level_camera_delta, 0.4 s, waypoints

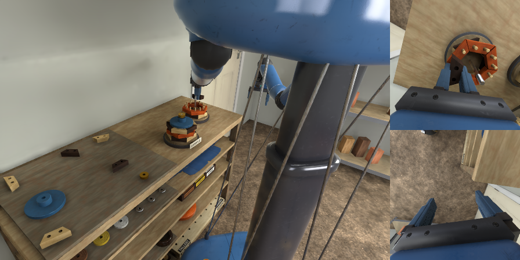R 405 513 1282, 0 100 0, -96 0 28, 94. L 41 501 1285, 0 100 -1, -26 -1 -97, 25. Base. Camera 613, 3 49 87, 100 -5 0

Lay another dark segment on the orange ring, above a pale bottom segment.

R500500500 L501514500500500500475 B500500500
